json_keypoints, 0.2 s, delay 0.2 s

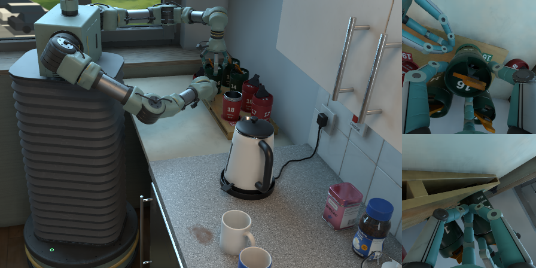R 574 206 920, 14 88 -45, -43 47 77, 0, tips 0 -8 146, 7 3 147, -6 3 147. L 582 280 999, 1 0 -100, -91 42 -1, 78, tips 0 47 146, 42 -27 146, -39 -22 146. Base. Camera 589 -1719 1827, -2 86 -51, 100 6 6
{"right": {"points": [556.8, 100.3, 975.0, 578.4, 201.1, 912.7, 569.8, 210.5, 928.1], "thumb": [0.0, -8.3, 146.2], "index": [6.6, 3.0, 146.7], "middle": [-6.4, 3.2, 146.8]}, "left": {"points": [581.8, 280.3, 1118.7, 537.9, 300.1, 998.3, 627.1, 259.2, 999.1], "thumb": [0.0, 46.9, 145.9], "index": [42.1, -26.8, 145.8], "middle": [-38.7, -21.9, 145.9]}, "base": [0.0, 0.0, 0.000]}

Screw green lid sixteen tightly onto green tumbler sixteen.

{"right": {"points": [558.3, 100.8, 974.4, 579.8, 201.4, 911.9, 571.3, 210.9, 927.3], "thumb": [0.0, -4.2, 144.9], "index": [1.9, 0.2, 144.1], "middle": [-2.3, 1.3, 143.9]}, "left": {"points": [585.4, 277.0, 1104.7, 574.7, 317.5, 984.8, 596.9, 237.1, 984.7], "thumb": [0.0, 17.6, 138.4], "index": [5.9, -3.5, 133.0], "middle": [-1.9, -1.3, 131.0]}, "base": [0.1, 0.0, 0.000]}
